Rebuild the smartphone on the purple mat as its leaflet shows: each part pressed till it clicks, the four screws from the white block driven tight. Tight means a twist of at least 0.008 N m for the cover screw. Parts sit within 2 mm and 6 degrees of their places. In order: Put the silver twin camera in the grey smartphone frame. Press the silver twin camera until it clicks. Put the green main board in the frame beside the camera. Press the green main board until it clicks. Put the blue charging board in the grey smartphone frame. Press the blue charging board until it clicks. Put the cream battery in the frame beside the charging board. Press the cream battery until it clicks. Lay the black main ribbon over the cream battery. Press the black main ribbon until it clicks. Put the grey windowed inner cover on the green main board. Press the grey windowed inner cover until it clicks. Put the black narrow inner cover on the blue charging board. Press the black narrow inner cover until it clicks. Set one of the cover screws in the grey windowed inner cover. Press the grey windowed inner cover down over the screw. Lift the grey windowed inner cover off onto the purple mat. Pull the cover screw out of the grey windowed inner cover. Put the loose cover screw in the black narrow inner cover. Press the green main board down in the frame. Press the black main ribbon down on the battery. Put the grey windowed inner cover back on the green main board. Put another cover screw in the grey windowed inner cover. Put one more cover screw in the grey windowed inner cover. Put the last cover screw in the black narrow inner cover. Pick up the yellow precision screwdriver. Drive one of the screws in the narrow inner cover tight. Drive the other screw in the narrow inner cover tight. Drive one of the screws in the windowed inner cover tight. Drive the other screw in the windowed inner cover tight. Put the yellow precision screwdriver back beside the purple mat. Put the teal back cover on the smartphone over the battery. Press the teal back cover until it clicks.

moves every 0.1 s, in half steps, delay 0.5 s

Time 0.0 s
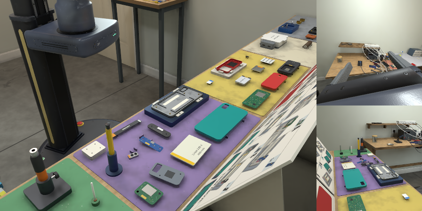C534 R353505452416507447449457575110e427456550

hold
B502497500
B508489500
B516478500
B524467499
B529460499
B532455499
B534452499
B535451499
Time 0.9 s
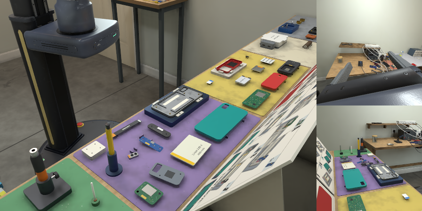C534 R354505449416507447449457575110e427456548

B533454500
R500500500 B530459500
B524467499
B517476499
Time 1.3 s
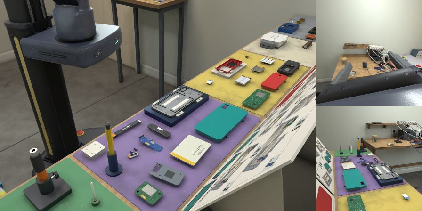C534 R359505427415507447450457575110e432456527

B509487500
hold
hold
hold
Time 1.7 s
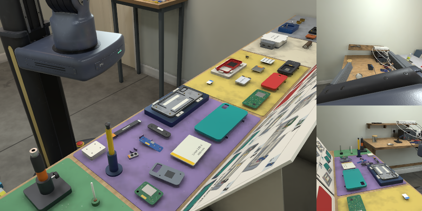C534 R365505403415507447450457575110e438456503

hold
hold
R507492483498498494460
R516484465496498487460
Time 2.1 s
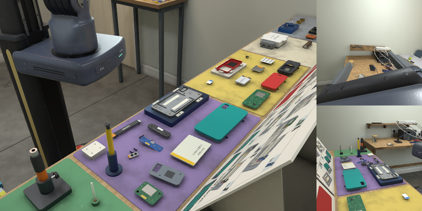C534 R366505397415507447450457575110e440456495

R530480437492496475460
R546482415491496467465
R564492401491494461500
R580506398492494458500
R590524409495496460500
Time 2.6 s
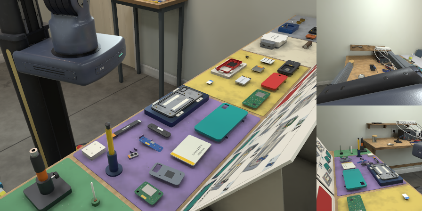C534 R367505396416508447449458575104e439456495

R596538420498498463500
R599548431501500466500
R603558441502500468500
R606568452503500470500
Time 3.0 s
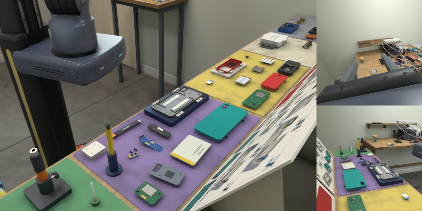C534 R377501379421524443439476575068e433454489

R604572464503502472500
R603578474506502475500
R601582481507502477500
R600584490508502479500
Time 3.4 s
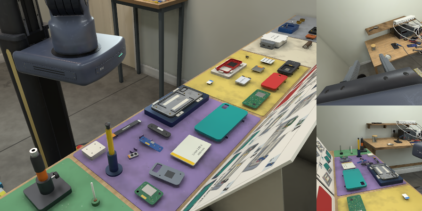C534 R398509362432545442434496575060e430452474

R600588496508504479500
R598590503508504480500
R593590507509504482500
R591592514510504484500
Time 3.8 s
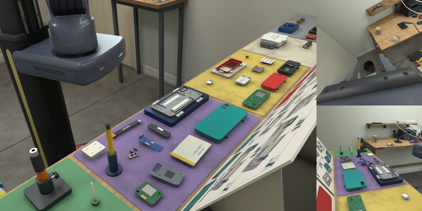C534 R421525353442560445435507576060e434452458

R589594519510504484500
R586596524510504486500
R583596527510504486500
R580598531511504488500
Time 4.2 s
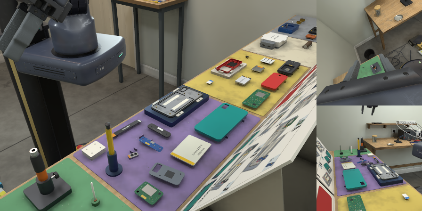C534 R444544352451572451439512578060e442456445

R571596531511504488500
R556588528508504491500
R541578522506502494500
R523554513
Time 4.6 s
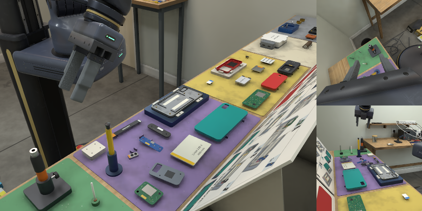C534 R464565356457580458443513581060e454462434

R508532506501500497500
R501512502
hold
hold
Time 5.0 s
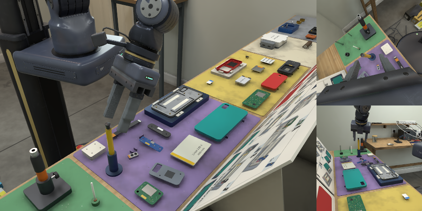C534 R480586363462586465447511584060e466472425

hold
hold
hold
hold
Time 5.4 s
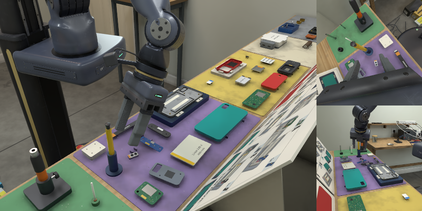C534 R483595364463587467448510585060e471476422

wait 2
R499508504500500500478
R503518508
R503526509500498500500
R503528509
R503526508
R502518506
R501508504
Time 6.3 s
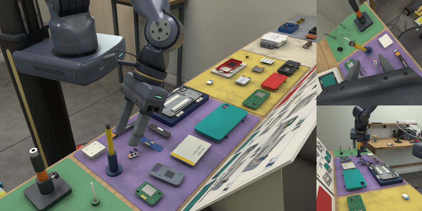C534 R483596365463587467448510585052e471476422

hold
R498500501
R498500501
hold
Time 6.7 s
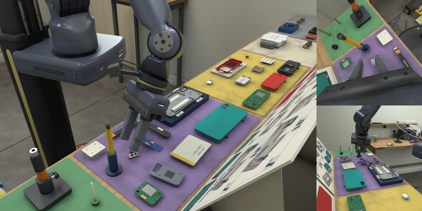C534 R484602367464587467447510584038e474479420

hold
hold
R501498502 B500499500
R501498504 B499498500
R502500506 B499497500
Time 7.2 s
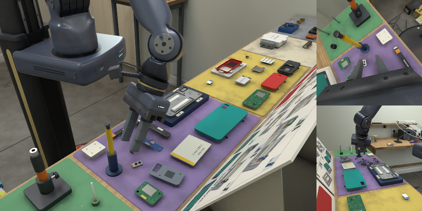C534 R484603367464587467447510584038e474480420

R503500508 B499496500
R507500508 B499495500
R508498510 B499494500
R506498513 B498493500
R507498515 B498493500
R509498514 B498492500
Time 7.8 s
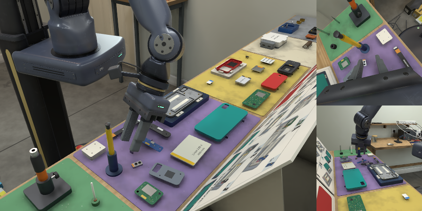C534 R484603367464587467447510584038e474480420

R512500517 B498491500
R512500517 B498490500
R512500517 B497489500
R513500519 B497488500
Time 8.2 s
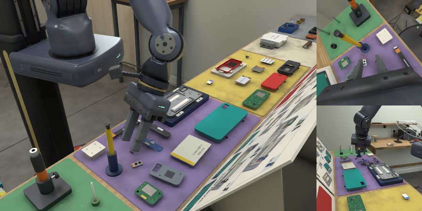C534 R484603367464587467447510584038e474480419

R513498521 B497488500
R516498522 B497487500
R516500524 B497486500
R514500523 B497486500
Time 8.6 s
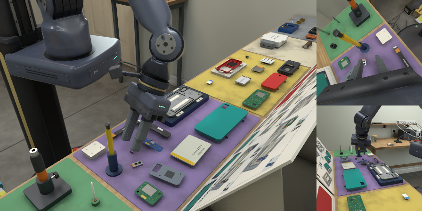C534 R484602367464587467447510584038e473480418

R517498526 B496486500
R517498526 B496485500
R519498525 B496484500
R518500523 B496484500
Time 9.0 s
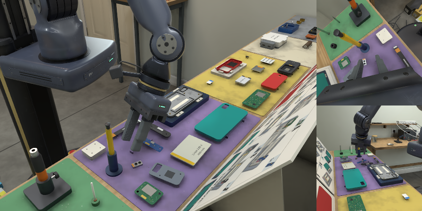C534 R485602367464587466447510584038e472479416

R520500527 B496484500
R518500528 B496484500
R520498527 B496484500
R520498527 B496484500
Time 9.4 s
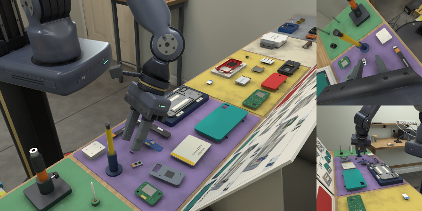C534 R484602368464587466447510584038e470479413

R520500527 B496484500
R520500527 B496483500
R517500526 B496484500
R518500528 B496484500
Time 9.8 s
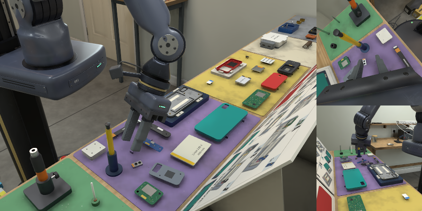C534 R484603367464587466447510584038e469479411

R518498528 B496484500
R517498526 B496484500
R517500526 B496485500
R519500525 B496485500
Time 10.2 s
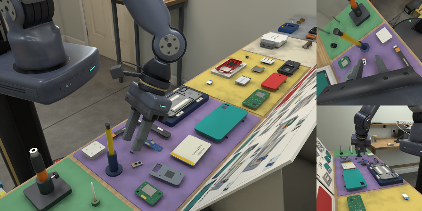C534 R485602367464587466447510584038e467480409

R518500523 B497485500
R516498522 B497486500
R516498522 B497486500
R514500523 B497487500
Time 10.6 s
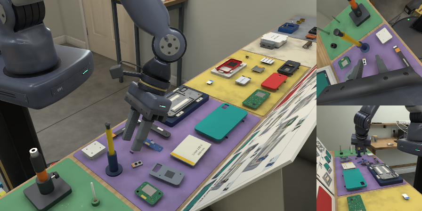C534 R484602367464587466447510584038e465480407

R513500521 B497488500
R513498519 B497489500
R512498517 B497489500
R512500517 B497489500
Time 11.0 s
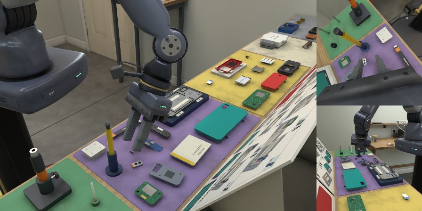C534 R485603367464587466447510584038e463481404

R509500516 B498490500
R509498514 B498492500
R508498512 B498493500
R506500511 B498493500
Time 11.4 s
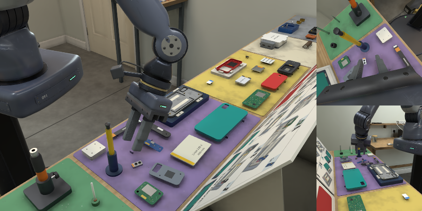C534 R485602368464587467447510584038e462481403

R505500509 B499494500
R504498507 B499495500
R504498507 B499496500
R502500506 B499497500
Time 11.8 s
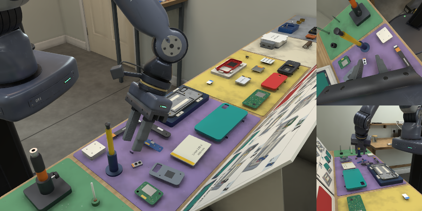C534 R485603368464587467447510584038e460482401

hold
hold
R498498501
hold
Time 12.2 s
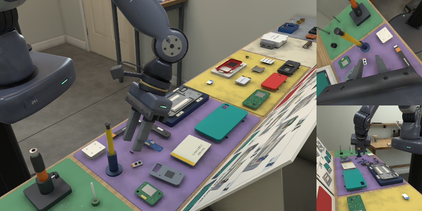C534 R485602367464587467447510584038e459482400

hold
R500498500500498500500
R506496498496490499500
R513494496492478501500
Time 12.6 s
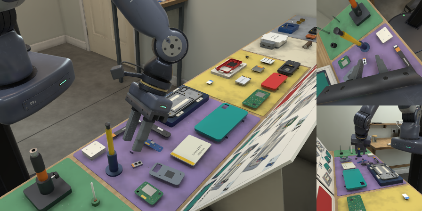C534 R485603368464587467447510584038e459482400

R523490492484460501500
R534486489478446503500
R538486487477434506500
R535488484477428508500
R524490484478426511500
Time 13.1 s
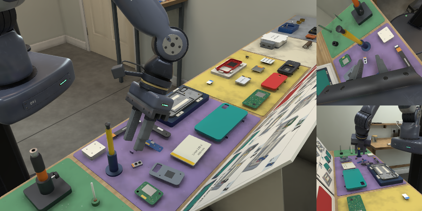C534 R486602367466586463442512581038e459482401

R514494485482424515500
R497500486487424519500
R482506485490426522500
R473512488495436523500
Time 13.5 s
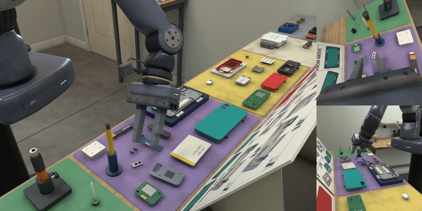C534 R493600365485577439414520546038e460481407

R470516491498448520500
R475514494501464515500
R482510497501480508500
R491504499501492504500
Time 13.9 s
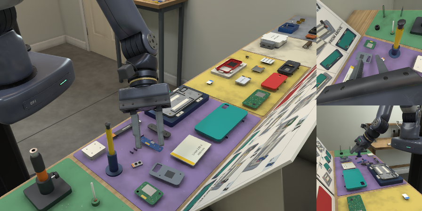C534 R495599361515569430401510489038e458479408

hold
R499498498500500500500
hold
hold
